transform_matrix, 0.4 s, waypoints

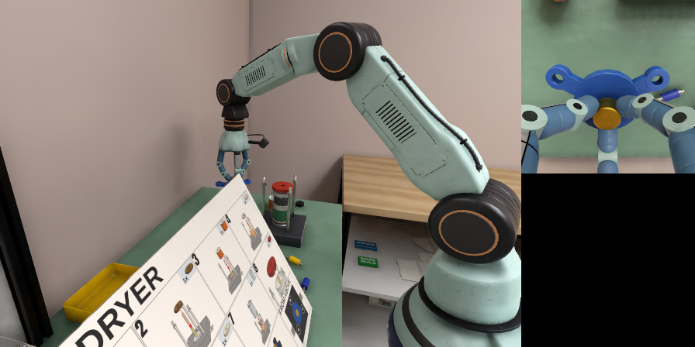R 499 -260 119, 0 0 -100, 48 88 0, 18, tips 0 -18 146, 14 8 146, -15 8 146. Base. Camera 203 543 448, 24 -91 -35, -96 -27 3
matrix: -0.878 0.479 -0.005 0.499 0.479 0.878 0.002 -0.260 0.005 0.000 -1.000 0.119; gripper: 0.018; thumb: 0.000 -0.018 0.146; index: 0.014 0.008 0.146; middle: -0.015 0.008 0.146
base: 0.000 0.000 0.000

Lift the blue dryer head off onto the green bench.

matrix: -0.878 0.479 -0.004 0.515 0.479 0.878 0.002 -0.267 0.004 0.000 -1.000 0.044; gripper: 0.003; thumb: 0.000 -0.007 0.141; index: -0.002 -0.001 0.137; middle: 0.001 0.000 0.137
